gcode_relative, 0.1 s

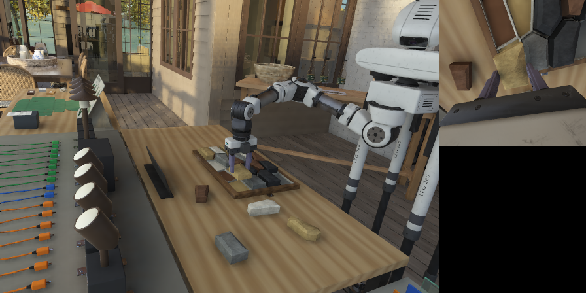R 722 -179 93, -7 -1 -100, -100 1 7, 57. Base. Camera 1261 737 564, -41 -84 -35, -91 41 8

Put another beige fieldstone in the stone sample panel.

G91 G1 X-0.9 Y0.5 Z-4.1 A0.0 B0.0 C0.0 S44.8
